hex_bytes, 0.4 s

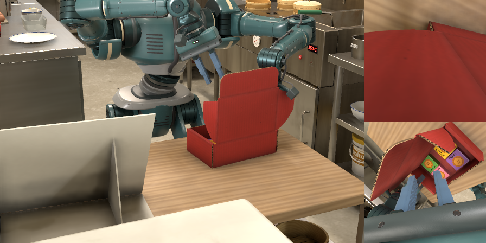R 85 442 1476, 43 90 -11, -88 44 17, 28. L 243 625 1555, -1 100 1, -88 0 -48, 10. Base. Camera 680, 0 36 93, 100 0 0

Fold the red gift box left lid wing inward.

7EB65466688964DE59A4C800800800800800800EC9800800800
